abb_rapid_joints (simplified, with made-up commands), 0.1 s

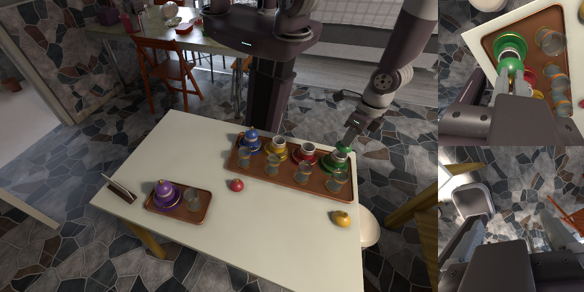R joints 53 12 34 98 0 36 -53, 276 -472 1099, 0 0 -100, 0 -100 0, 94. L joints 77 35 36 101 2 9 4, 133 504 944, 0 -1 -100, 99 -12 0, 12. Torso joints 859. Base. Camera 732 551 1433, -44 -50 -74, -72 69 -4
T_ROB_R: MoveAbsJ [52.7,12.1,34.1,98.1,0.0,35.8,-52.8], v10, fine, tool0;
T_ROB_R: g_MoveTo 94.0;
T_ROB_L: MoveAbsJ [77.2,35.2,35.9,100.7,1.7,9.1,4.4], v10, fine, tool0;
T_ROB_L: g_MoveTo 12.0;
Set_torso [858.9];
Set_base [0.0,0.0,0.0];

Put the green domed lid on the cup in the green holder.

T_ROB_R: MoveAbsJ [52.7,12.1,34.1,98.1,0.0,35.8,-52.7], v10, fine, tool0;
T_ROB_L: MoveAbsJ [77.7,35.7,35.7,100.0,-0.1,9.3,6.1], v50, fine, tool0;
T_ROB_L: g_MoveTo 6.9;
Set_base [0.2,-0.1,0.0];
